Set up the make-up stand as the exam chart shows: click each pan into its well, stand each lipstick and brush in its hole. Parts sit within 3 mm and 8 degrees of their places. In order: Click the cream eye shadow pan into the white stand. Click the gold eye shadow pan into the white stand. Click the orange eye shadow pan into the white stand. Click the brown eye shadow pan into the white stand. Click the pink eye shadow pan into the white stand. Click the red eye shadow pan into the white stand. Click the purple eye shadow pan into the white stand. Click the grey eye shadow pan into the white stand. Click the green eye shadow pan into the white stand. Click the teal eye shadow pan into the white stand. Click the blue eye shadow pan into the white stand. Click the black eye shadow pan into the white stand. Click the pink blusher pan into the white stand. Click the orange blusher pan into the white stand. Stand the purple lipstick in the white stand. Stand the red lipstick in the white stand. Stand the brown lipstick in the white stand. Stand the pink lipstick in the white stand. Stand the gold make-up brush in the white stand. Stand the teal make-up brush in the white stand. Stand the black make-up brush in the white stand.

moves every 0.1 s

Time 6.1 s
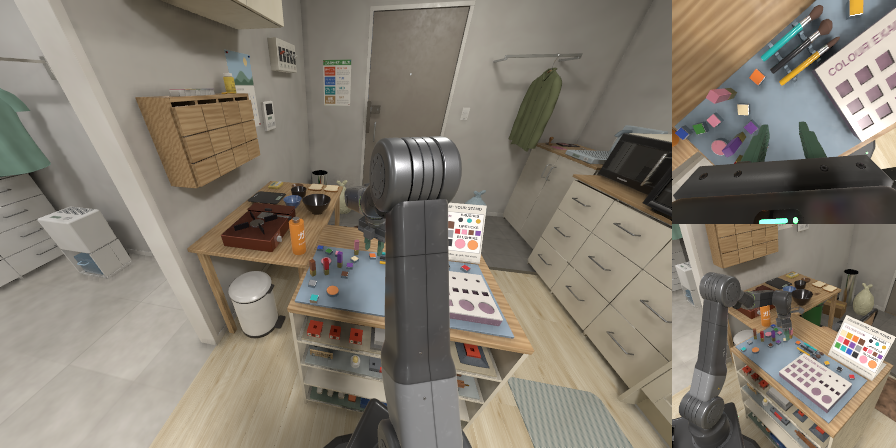C532 R534632413504600506571501430042e527527326

R474535533496508504500
R475533532497508503500
R478529528498506502500
R481524523499504502500
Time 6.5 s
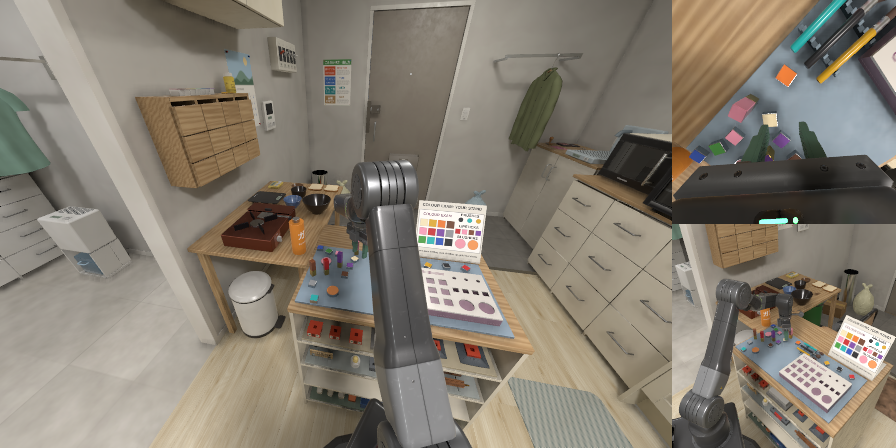C532 R524646426501600500563500423042e522540343

R487517516499502501500
R492510510
hold
R499500500
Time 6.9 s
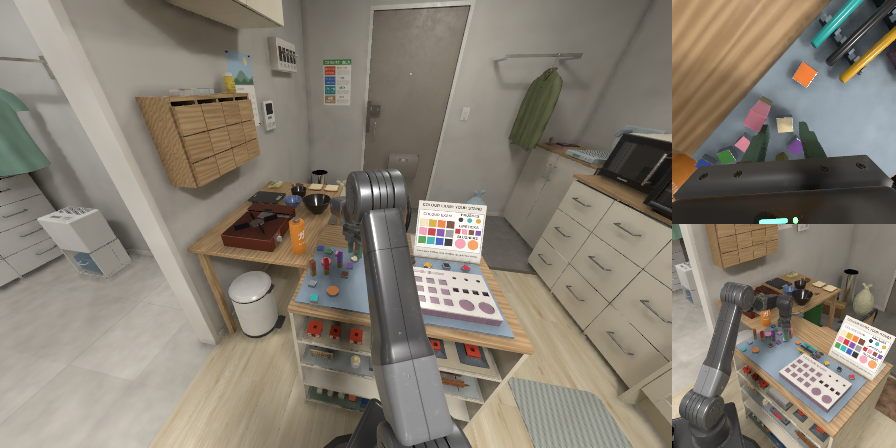C532 R521650430500600499562499422042e519546349

hold
hold
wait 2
R501497498
hold
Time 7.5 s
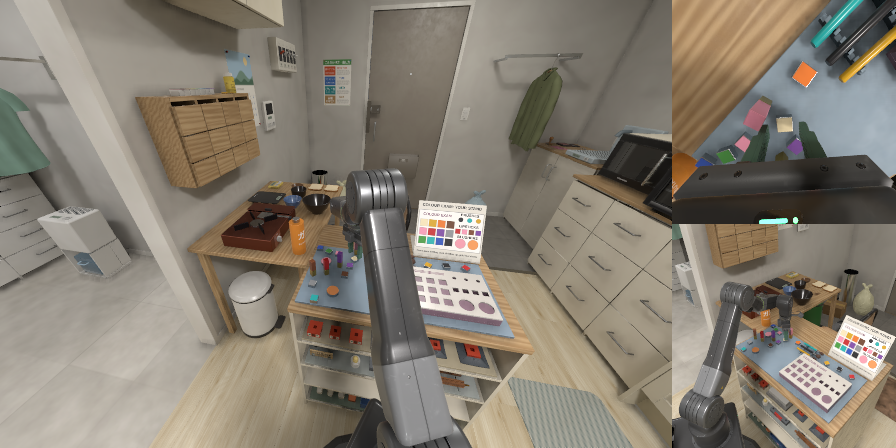C532 R521649430500600500562500422042e519546349

hold
hold
R500504498
R500509497501501501500
R499510498
